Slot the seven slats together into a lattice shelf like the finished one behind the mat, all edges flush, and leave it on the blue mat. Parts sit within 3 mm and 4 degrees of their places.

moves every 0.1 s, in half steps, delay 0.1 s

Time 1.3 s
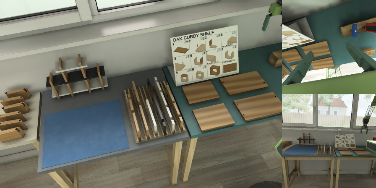C550 R672699527500600500598500521104e676546453

hold
B500501503
B500504511
B500508523
B500512535
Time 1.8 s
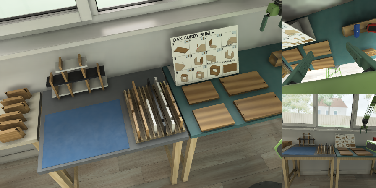C550 R664699526500600500597500524104e670546453

B500516545
B501519554
B503522562
B504524568
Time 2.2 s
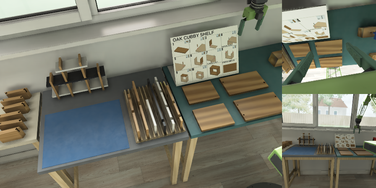C550 R624699519500600500592500539104e642546447

B504526573
B506527576
B509526577
B510526577
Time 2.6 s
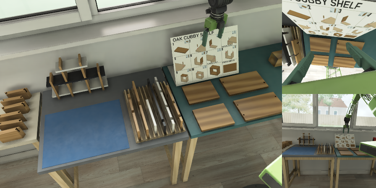C550 R576699503500600500582500557104e612546438

B511525575
B512522571
B511519565
B511517557
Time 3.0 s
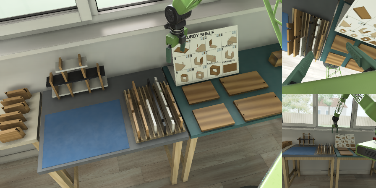C550 R522699473500600500566500575104e568547416

B510514549
B508511539
B506507529
B504504517
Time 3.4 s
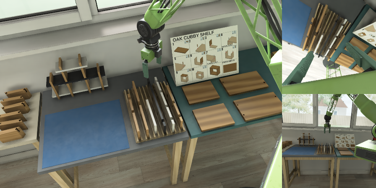C550 R497699453500600500556500583104e551546403

B502501506
hold
hold
hold
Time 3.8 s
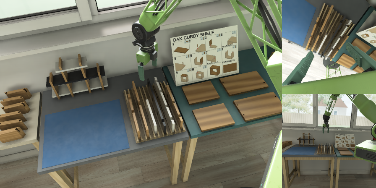C550 R496699452500600500555500584104e549546402

hold
hold
hold
R504506499500504500460
R510514501500512500460
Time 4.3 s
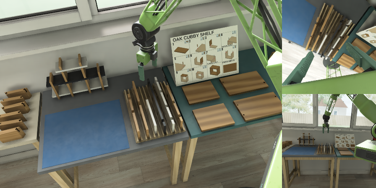C550 R495699452500600500555500583104e550547402

R516526501500520500460
R523538501500528500460
R530544499500532500460
R530544499500534500472
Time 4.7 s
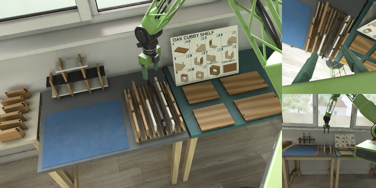C550 R500706452500600500569500573057e549549406

R530544499500536500500
R530546499500536500500
R529546501500534500500
R529546501500534500500
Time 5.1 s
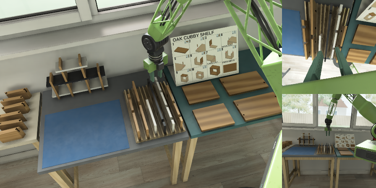C550 R506715452500600500586500552036e548553411

R529550501500534500500
R530554499500532500500
R523562499500526500500
R517566499500520500500
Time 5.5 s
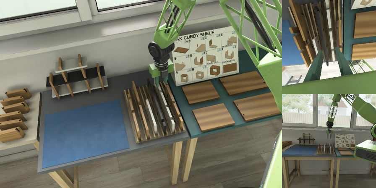C550 R512727452500600500596500529036e545560418

R508556500
R504540501500504500500
R502524501
R500512500
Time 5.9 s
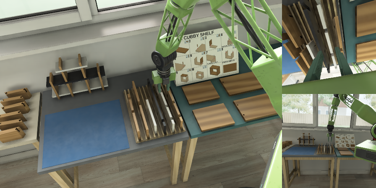C550 R514738452500600500598500522036e542567422

hold
hold
hold
R500512500
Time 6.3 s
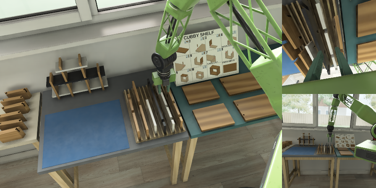C550 R514739452500600500598500522036e542567423

R500530500
R500556500500498500500
R501574498
R501576498
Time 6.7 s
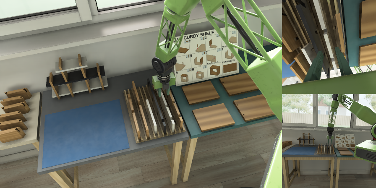C550 R514750451500600500597500523036e537576427

R500570500
R500554500
R500540500
R500522500
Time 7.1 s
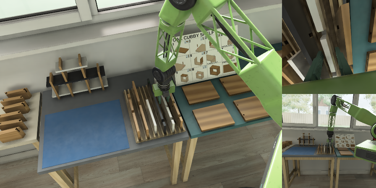C550 R514761451500600500597500523036e533585432

R500510500
hold
R500500500500500500464
hold
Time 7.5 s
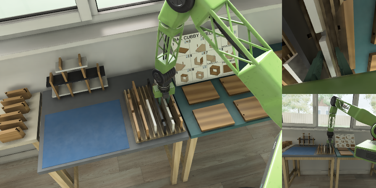C550 R514764451500600500597500523032e532588433

hold
hold
hold
hold
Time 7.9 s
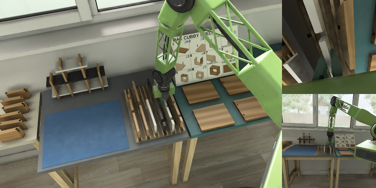C550 R514764451500600500597500523011e532588433

R500496500
R500484500
R500464500
R500434500
R500410500
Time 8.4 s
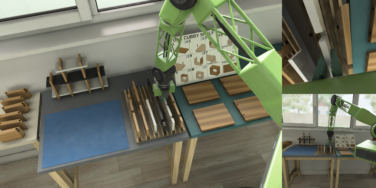C550 R514756452500600500597500523011e535581430

R497400497500502500500
R486404491500506500500
R466428481500514500500
R447454469501522498500
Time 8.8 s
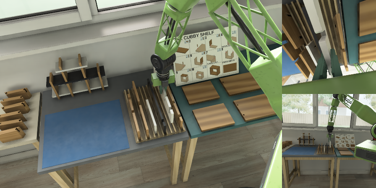C550 R512738450499600500598500519011e540568422

R428482461501530498500
R418496454500536500500
R413502450499538502500
R413502450499538502500
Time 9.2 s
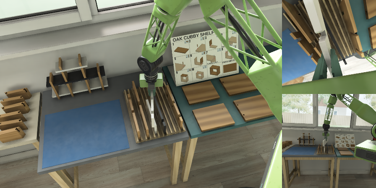C550 R494734440500600500600500491011e531566409

R412502452500538500500
R412502452500536500500
R412504452499536502500
R415504451499538502500
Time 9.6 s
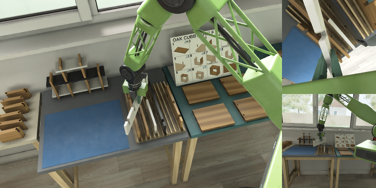C550 R477735430500600500594500467011e522569402

R415502451500538500500
R413500450500536500500
R412502452500536500500
R412504452499538502500
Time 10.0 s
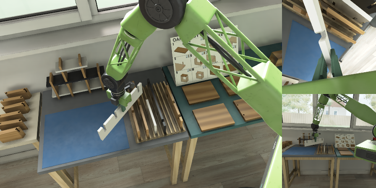C550 R455736419501600500579499438011e510575390

R412502452501538502500
R414500453502536501500
R415502451500536500500
R413504450499538502500
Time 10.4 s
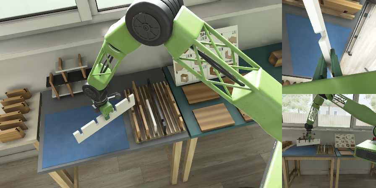C550 R438736409501600500561500420011e503579383

R412502452499538502500
R414508453500536500500
R420526455500534500500
R429546459499530502500
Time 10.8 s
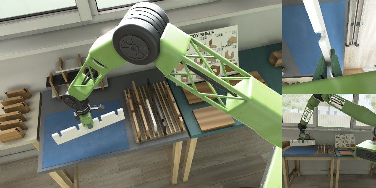C550 R417739397501600500532500405011e491591373

R448572472499522502500
R469588484500514500500
R487584494
R499568498
